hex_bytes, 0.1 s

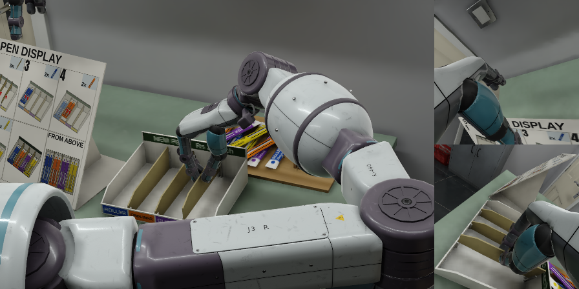R -71 780 1186, -8 100 0, -92 -8 39, 0, tips 22 47 152, 30 65 155, 6 66 154. L -421 531 1416, 0 100 0, -9 0 -100, 119, tips 22 14 152, 30 -130 154, 6 -130 154. Base. Camera 852, -3 52 86, 100 5 0

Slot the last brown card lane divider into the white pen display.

8007FE82B800800800FFF800800800800800800800800800800800800800800800000800800800800800800800800800800800800
